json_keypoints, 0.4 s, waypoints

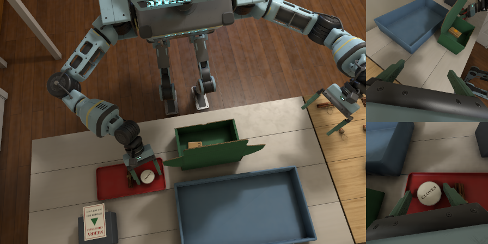R 667 -238 23, 67 18 -73, 25 -97 0, 79. L 604 394 185, 31 -65 -69, -90 -44 0, 110. Base. Camera 888 -96 1104, -36 2 -93, 17 99 -4
{"right": {"points": [586.8, -259.2, 110.1, 654.1, -190.3, 23.2, 679.1, -285.8, 22.9]}, "left": {"points": [566.7, 471.9, 268.6, 545.7, 365.8, 185.5, 662.7, 422.4, 185.2]}, "base": [0.0, 0.0, 0.000]}

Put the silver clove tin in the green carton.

{"right": {"points": [586.6, -259.4, 108.3, 656.4, -199.6, 21.5, 676.5, -276.8, 21.2]}, "base": [0.1, 0.0, 0.000]}
